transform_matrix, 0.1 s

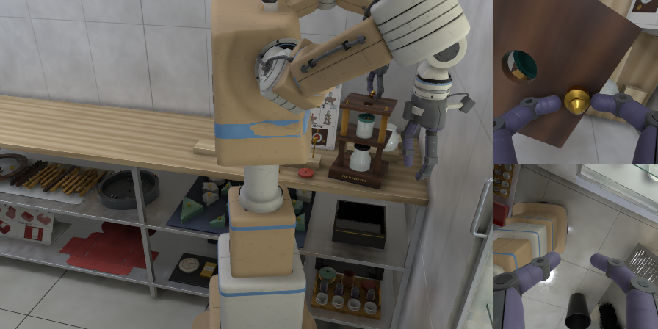R 264 -331 421, 0 0 -100, 3 -100 0, 33, tips 0 -25 146, 0 24 147. L 442 389 285, 0 -1 -100, 1 100 -1, 29, tips 0 23 130, 0 -22 130. Base. Camera -110 -1034 838, 6 87 -49, 100 -7 0
right matrix: 0.999 0.033 0.001 0.264 0.033 -0.999 0.004 -0.331 0.002 -0.004 -1.000 0.421; gripper: 0.033; thumb: 0.000 -0.025 0.146; index: 0.000 0.024 0.147
left matrix: -1.000 0.012 -0.001 0.442 0.012 1.000 -0.008 0.389 0.001 -0.008 -1.000 0.285; gripper: 0.029; thumb: 0.000 0.023 0.130; index: 0.000 -0.022 0.130
base: 0.000 0.000 0.000

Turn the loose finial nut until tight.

right matrix: 0.999 0.033 0.002 0.265 0.033 -0.999 0.004 -0.331 0.002 -0.003 -1.000 0.421; thumb: 0.000 -0.026 0.146
left matrix: -1.000 -0.004 0.001 0.442 -0.004 1.000 -0.007 0.389 -0.001 -0.007 -1.000 0.285; thumb: 0.000 0.024 0.130; index: 0.000 -0.023 0.130
